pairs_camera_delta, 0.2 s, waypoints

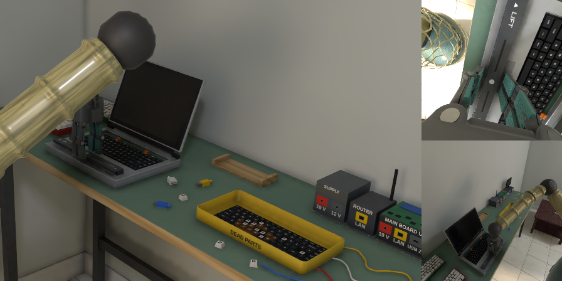R -347 22 1857, -6 93 36, 69 -22 69, 42. Camera 779, 7 -93 -37

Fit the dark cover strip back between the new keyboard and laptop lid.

position x=+0 y=+0 z=+0 grip=-22
